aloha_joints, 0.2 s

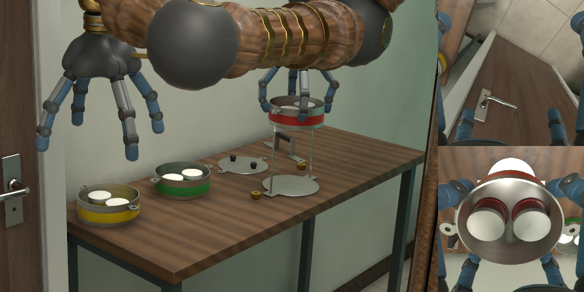R joints 59 105 -100 137 93 -73 34, 476 -215 224, 0 -1 -100, 73 68 -1, 135, tips 0 -78 179, 76 -1 179, 0 77 179, -79 -1 179. L joints 100 93 -79 132 100 -96 16, 415 503 321, 0 0 -100, -96 29 0, 195, tips 0 110 179, 110 0 179, 0 -110 179, -110 0 179. Torso joints 406. Camera -506 1327 711, 59 -74 -32, -77 -63 4
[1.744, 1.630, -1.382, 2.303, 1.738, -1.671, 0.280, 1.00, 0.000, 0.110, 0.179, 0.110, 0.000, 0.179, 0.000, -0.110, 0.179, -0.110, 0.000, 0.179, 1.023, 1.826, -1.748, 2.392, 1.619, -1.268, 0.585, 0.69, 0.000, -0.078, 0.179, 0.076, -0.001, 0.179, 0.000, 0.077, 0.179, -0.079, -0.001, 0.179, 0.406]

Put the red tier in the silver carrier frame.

[1.745, 1.629, -1.383, 2.303, 1.738, -1.670, 0.279, 1.00, 0.000, 0.110, 0.179, 0.110, 0.000, 0.179, 0.000, -0.110, 0.179, -0.110, 0.000, 0.179, 1.018, 1.810, -1.787, 2.391, 1.579, -1.248, 0.590, 0.62, 0.000, -0.043, 0.173, 0.022, 0.000, 0.164, 0.000, 0.024, 0.165, -0.023, -0.002, 0.165, 0.407]
